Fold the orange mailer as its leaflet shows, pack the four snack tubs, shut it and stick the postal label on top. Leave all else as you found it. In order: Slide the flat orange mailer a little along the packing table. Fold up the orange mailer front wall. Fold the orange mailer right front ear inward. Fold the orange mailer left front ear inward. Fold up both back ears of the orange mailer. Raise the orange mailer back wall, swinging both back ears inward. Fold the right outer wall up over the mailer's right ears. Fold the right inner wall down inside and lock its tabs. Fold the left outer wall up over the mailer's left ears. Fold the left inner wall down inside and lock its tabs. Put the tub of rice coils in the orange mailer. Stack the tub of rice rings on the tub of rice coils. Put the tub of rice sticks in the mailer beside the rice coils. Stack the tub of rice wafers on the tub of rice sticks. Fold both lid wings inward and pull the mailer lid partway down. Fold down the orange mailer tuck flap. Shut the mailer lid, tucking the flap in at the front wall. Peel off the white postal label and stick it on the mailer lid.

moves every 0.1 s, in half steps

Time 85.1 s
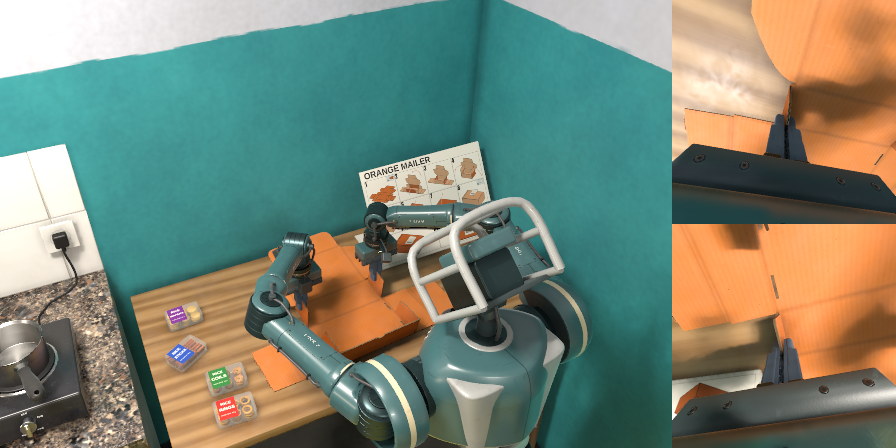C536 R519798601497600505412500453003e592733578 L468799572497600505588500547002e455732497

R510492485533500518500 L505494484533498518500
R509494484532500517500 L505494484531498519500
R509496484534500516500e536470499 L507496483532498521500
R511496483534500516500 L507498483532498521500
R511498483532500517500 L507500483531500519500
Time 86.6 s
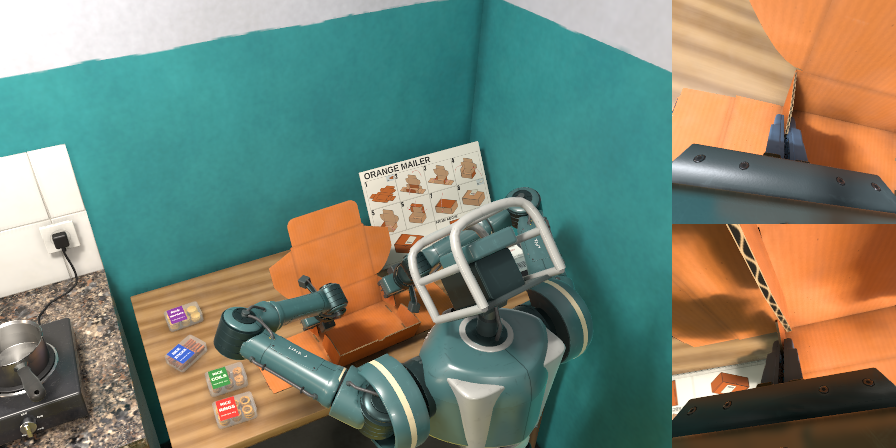C536 R527799585475586545412499452003e608725579 L477800556476586545588500547003e444725478

R515542481473500483500 L513540477473500483500
R512540484476500486500 L510538481477500487500
R509530491 L506530490484500491500
R504520498
L500514500
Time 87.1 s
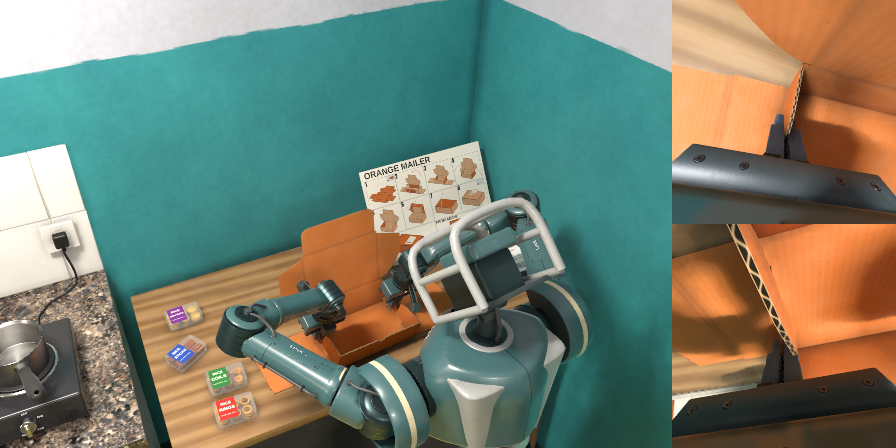C536 R529804581481592533412500452003e608727579 L479805552482593533588500547003e445726480

R501514502495502496500
hold
L499502503500500500500
hold
hold
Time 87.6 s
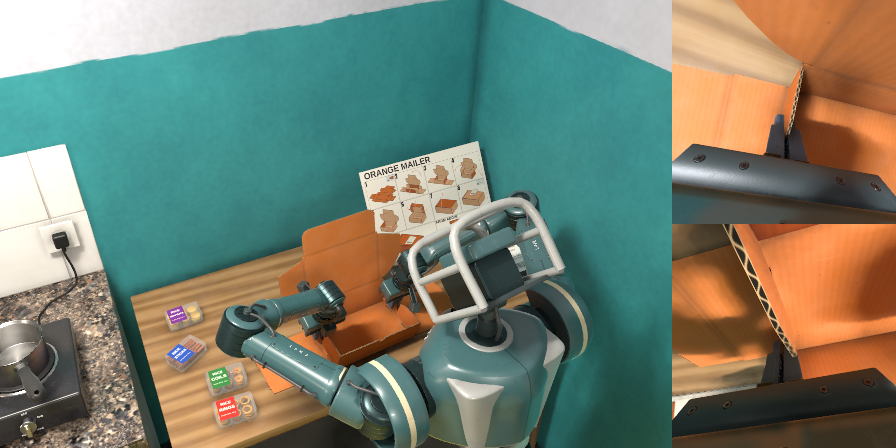C536 R529804581482593533412500452003e608727580 L479805552482593533588500547002e445726480

hold
hold
R503516501496500497490 L499502503500500500523
R504518500 L501500497500500500537
L508496482500502500500
R504518498 L516492466503502501500
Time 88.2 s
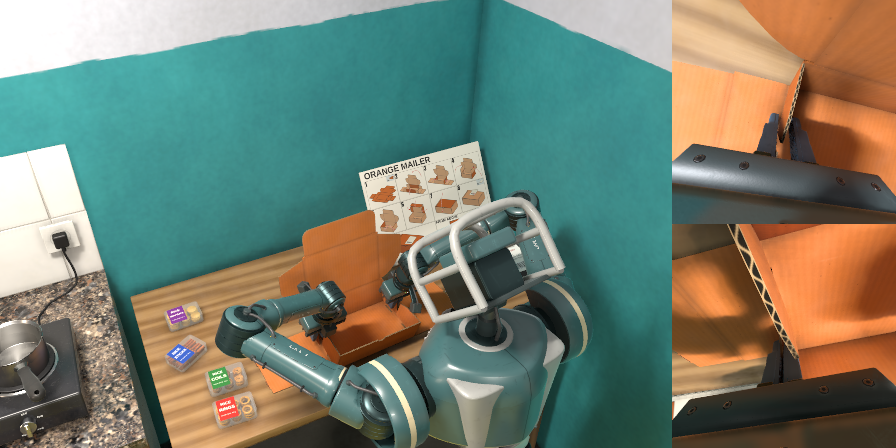C536 R529805581481592533412499452002e608727580 L479805551482593533588500547016e445725479

L520500462504502503500
L518512467
L509520484497500499493
L498522501495500498482
L492520514495500498500
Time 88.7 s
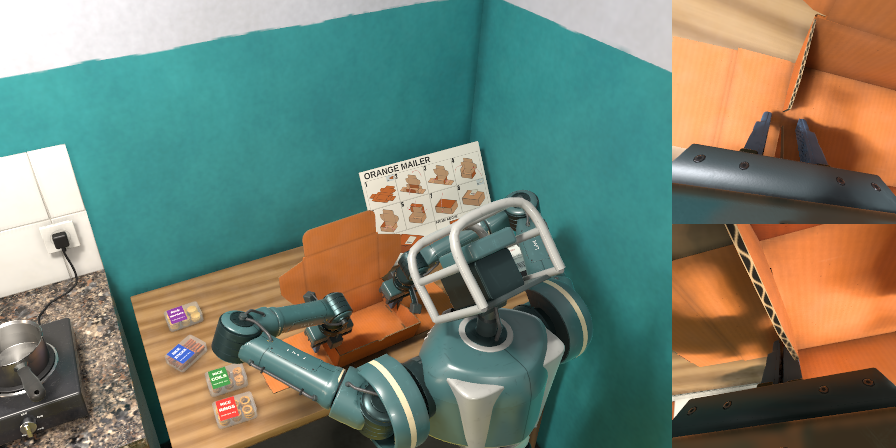C536 R529805581481592534412500452002e608727580 L482807544482592534589500546031e443726477

R503518501 L490518519495500496481
R501518502 L490520519495500496500e505504513
R500518504 L490520519496500497500
L493526513495500498500
L496530505494500497488
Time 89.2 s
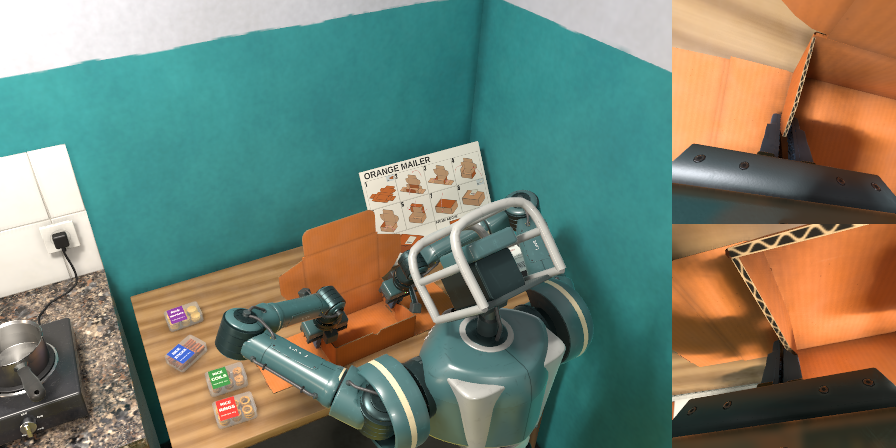C536 R529805581481592533412500452002e608727580 L480810549486595528589500546012e445727480

L498528501
hold
hold
R500518504495502496513 L497522499501500502500
L497522499497500499500
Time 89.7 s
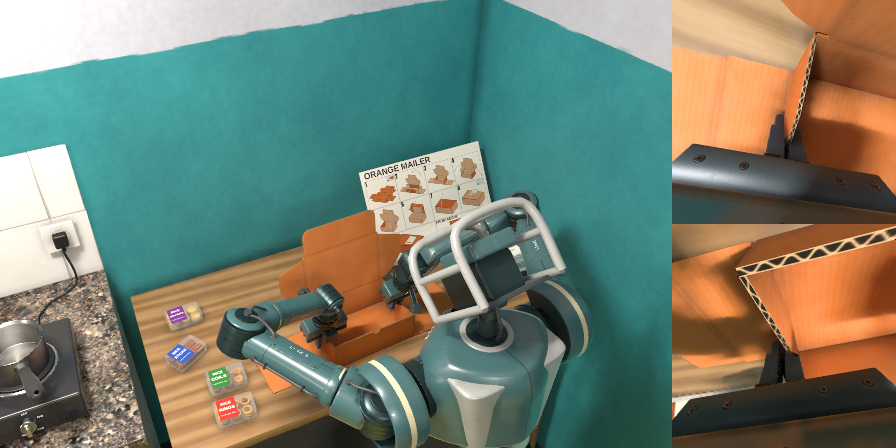C536 R530805581482593533412500452006e608728580 L481810549487596526589500546002e445728481

R499506503496500497511 L497522499492500498500
R503458489497500499500
R512418480496500497500
R521410480497494495500 L497522499494500497500
R527424483498484492497
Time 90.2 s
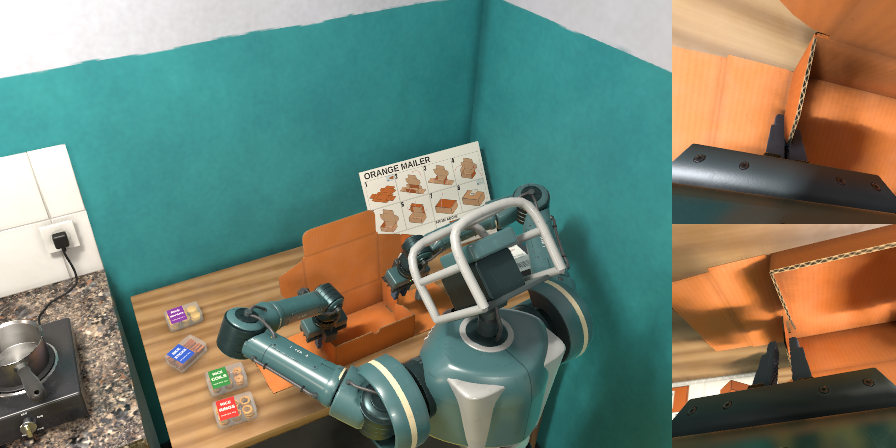C536 R533790577483594530414501449017e612722578 L481810549487596525589500546002e445728481

R530454493498460488500e543476490
R533482502499438482495e545492494
R537498509499428478500e544504497
R540502510501424477500
R540502510501424477500
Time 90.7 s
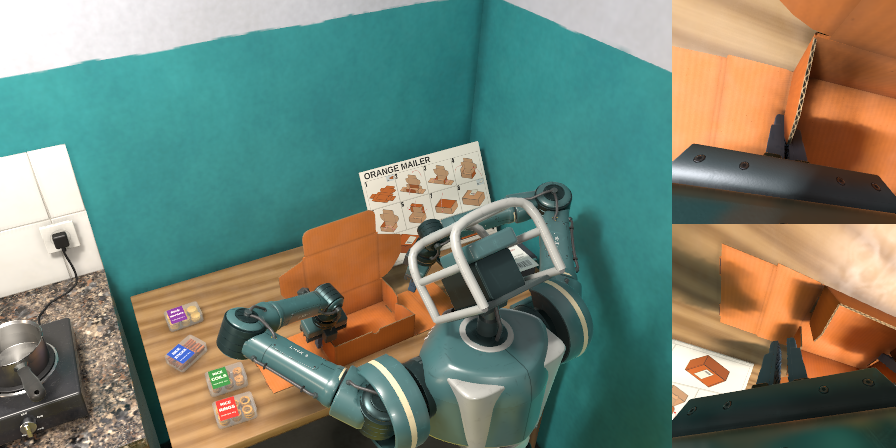C536 R544786577485597521459513410010e624720576 L481810549487596525589500546002e445728481

R540504510499424478490
R539506513499424478500 L497522499
R537508514500424479500
R534512516501424481500e525506496
R535514518500424484500
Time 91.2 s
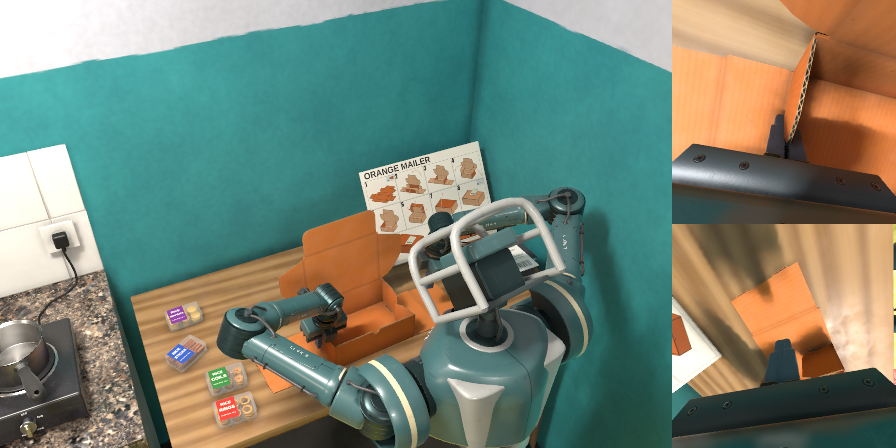C536 R554788580492599512530514406000e632723575 L481810549487596525589500546002e445728481

R534516520500424488500
R530520522500422491500
R526524522500422491500
R527526524500422491500
R528528526499422494500e522516495
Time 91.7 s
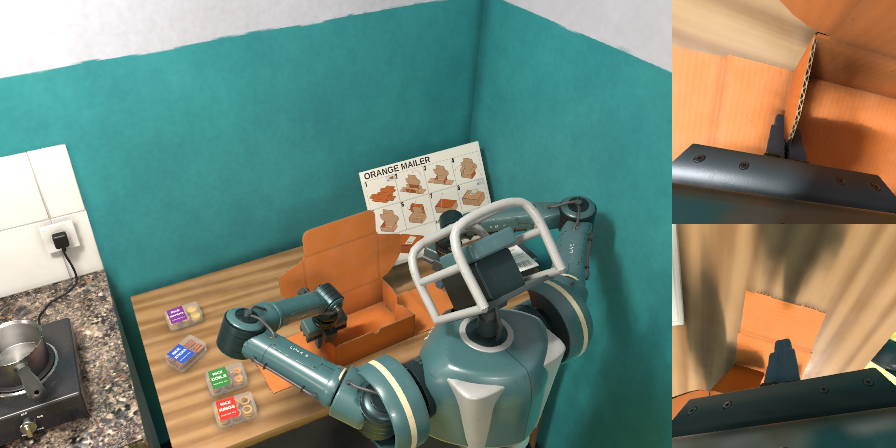C536 R563793586493600506586509450000e640729574 L481810549487596525589500546002e445728481

R525528525499422494500e516512496
R523528526501422493500
R526530527500422491500
R528530526498422492500
R525528525498420492500
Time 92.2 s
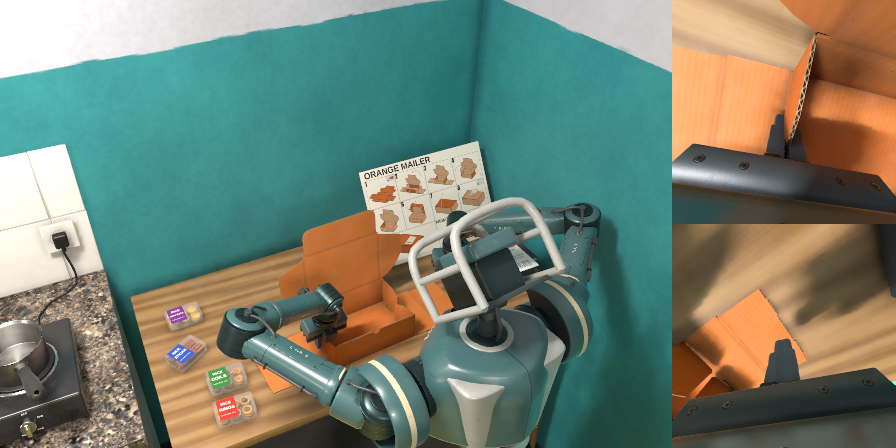C536 R570801592496600501598503520000e644733573 L481810549487596525589500546002e445728481

R522530524501422493500
R521532522499428494500e498504501
R515542515500456496500e495508503
R505550509501484497500
R501536502
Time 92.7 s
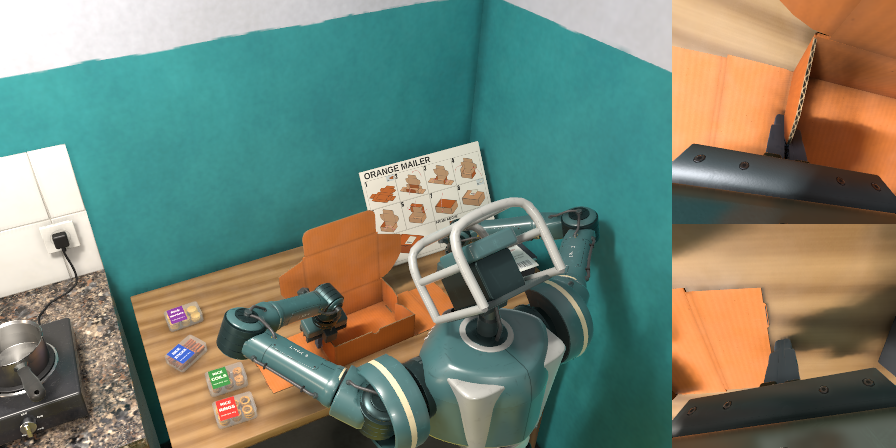C536 R574810596500600500581500558000e644737574 L481810549487596525589500546002e445728481

R498512501500500500500
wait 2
R495502498
R490500494
R486500492
R486500496
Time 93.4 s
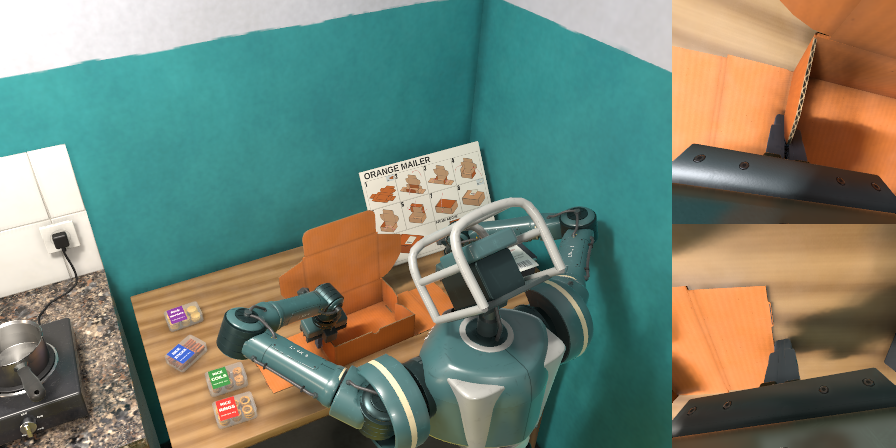C536 R573811595500600500581500558000e643737574 L481810549487596525589500546002e445728481

R490502499
hold
hold
R496502502 L498522501
R497502506 L500522504 B498502500
R500502513 L504522511 B496505500
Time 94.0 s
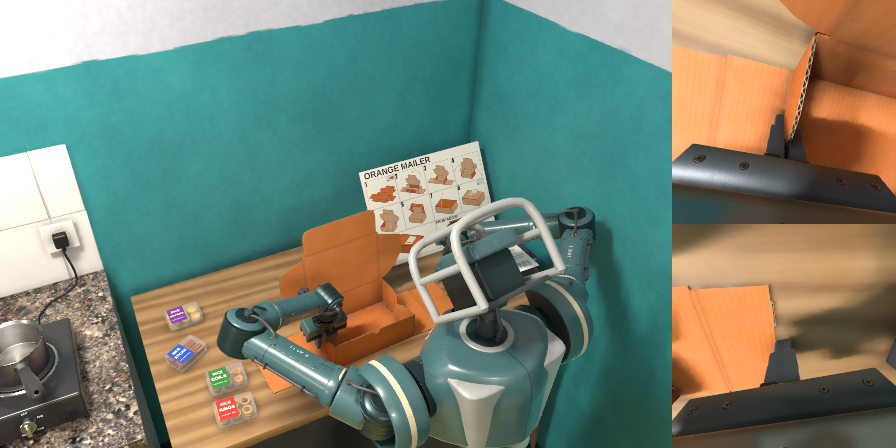C536 R572811594501600500581499558000e642737574 L481810549487596525589500546002e445728481

R502502517 L507522517 B494508500
R505502522 L507522521 B493509500
R506502524 L509522525 B492510500
R507502526 L509522525 B492511500
R507502526 L510522526 B491511500
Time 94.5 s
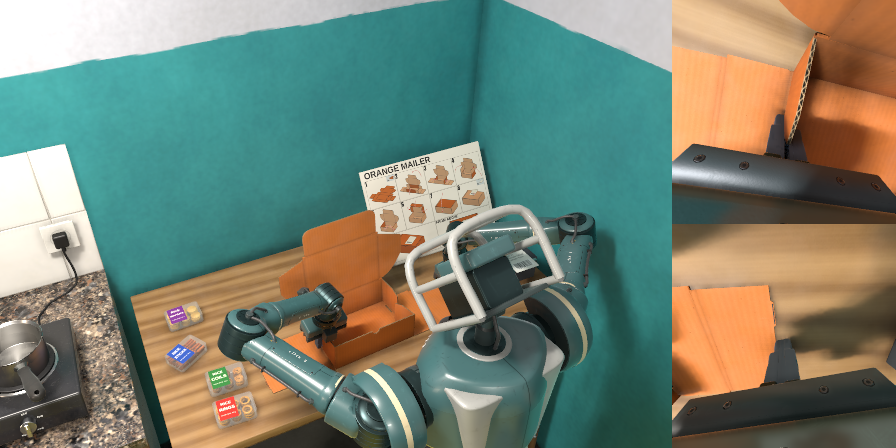C536 R572811594500600501581499558000e640738568 L481810549487596524589500546002e445729480

R506502524 L508522523 B492510500
R504502520 L509522520 B493509500
R502502517 L508522514 B495508500
R500502512 L505522509 B496505500
R498502505 L502522504
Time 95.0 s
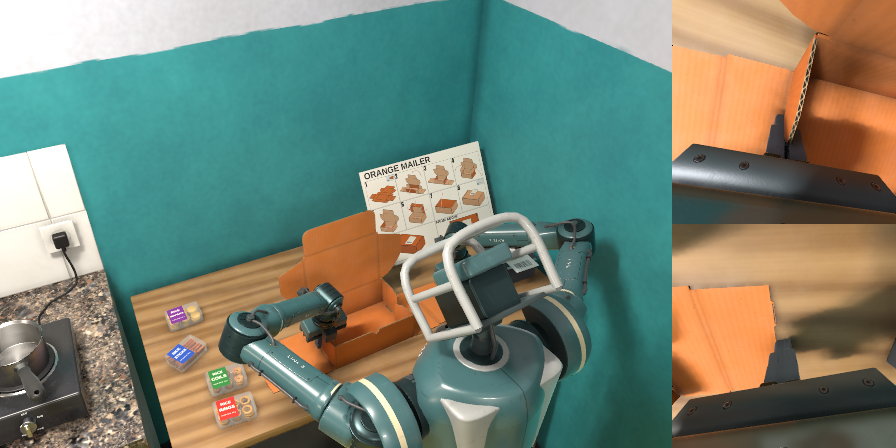C536 R572811594501600501581499558000e638738563 L480811549487596524589500546002e446730479

hold
hold
R496498502505500502500 L499502503500500500500
R493494504510502506500
R494494501518504513500
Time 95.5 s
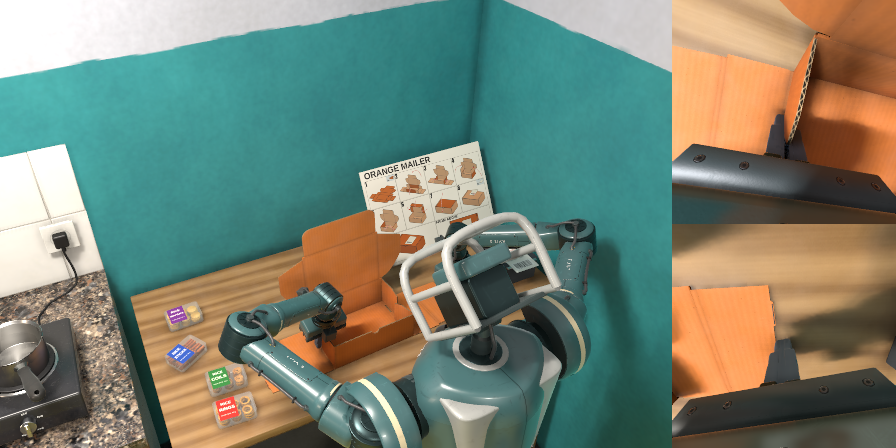C536 R572811595500600503581498558000e639738562 L480810549487596524589500546002e446730479

R496494497525504516500
R496496497520508516500
R496496497511512517500
R496498497507514517500
R496500497505514518500
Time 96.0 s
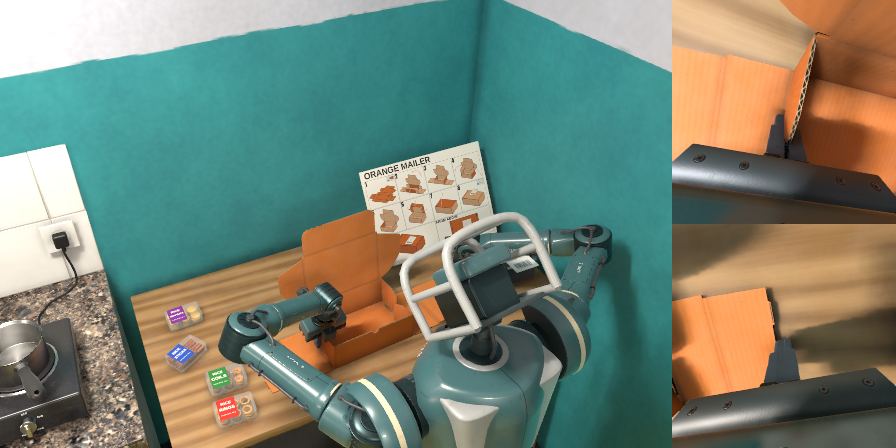C536 R572810595487597520587501550000e648739558 L480810549487596524589500546002e446730479

R496500497501512518500
R496498497494512519500
R496498497492514518500
R496498497490512519500
R495498496487508526500
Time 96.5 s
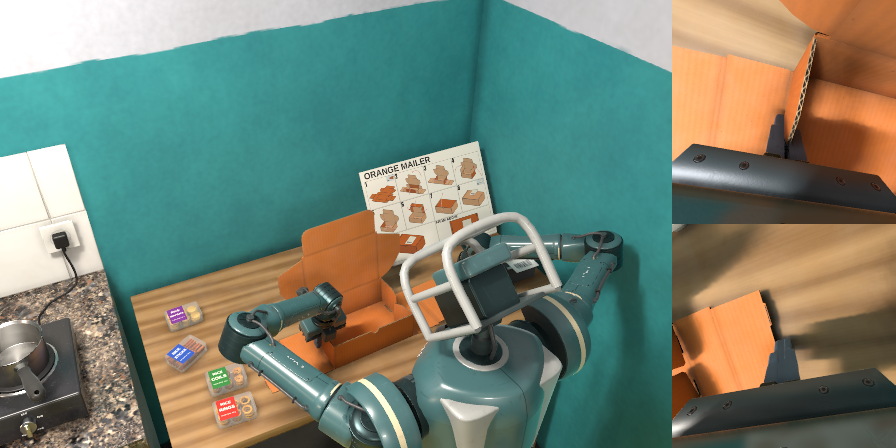C536 R572809594474595519591517539000e653741554 L480810549487596524589500546002e446729479

R495496496484502529500
R494484497483496523500
R494472497481490515500
R491464496478482510500
R485460493476478506500
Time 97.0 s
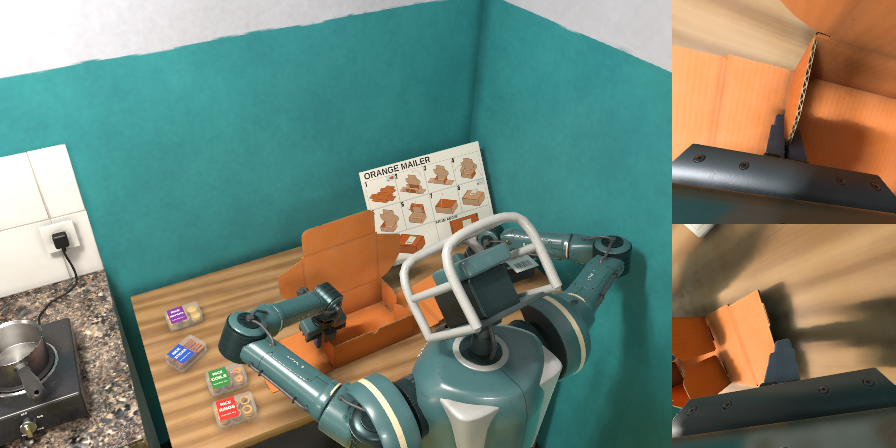C536 R571804594457590502584539539000e656743552 L480810549487596524588500547002e446729479

R476452490473480505500
R471446484472484506500
R464446481475490509500e471480518
R458446477482494510512e473484517
R453450476489496508500e481486511
